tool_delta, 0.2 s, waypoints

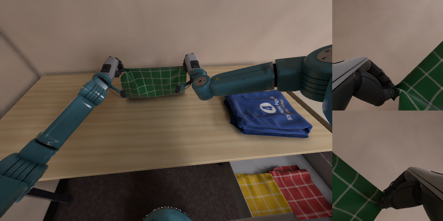R 96 318 566, -7 62 78, -6 -78 62, 0, tips 18 42 126, 22 51 126, 7 43 124. L -213 319 537, 6 62 78, -5 78 -62, 0, tips 13 -42 123, 19 -54 125, 4 -53 124. Base. Head -6 49. Camera 1329, 0 75 66, 100 0 0

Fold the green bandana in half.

R500413488504500500500t500533485i497478489m498496497 L510586488496500501501t505478490i500517492m500507497 B499500500
